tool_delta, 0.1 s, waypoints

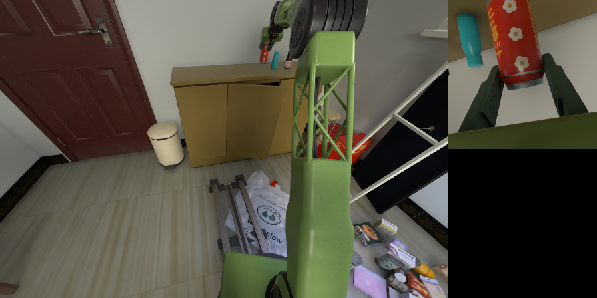R 257 150 1115, -4 60 80, -100 0 -5, 51. Base. Head 8 42. Camera 1096, 0 67 74, 100 0 0

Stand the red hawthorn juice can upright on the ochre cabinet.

R491499546500499500488 B500500501
